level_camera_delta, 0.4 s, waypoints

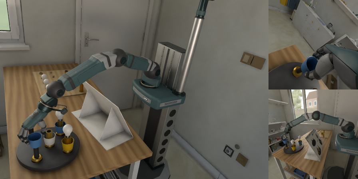R -350 645 693, 0 100 0, -71 0 -71, 47, tips 14 13 124, 21 75 126, 4 75 125. Base. Camera 796, 6 44 89, 99 -14 0

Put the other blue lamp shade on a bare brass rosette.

R501553500500500500485t501517498i500490499m501494499 B500500500
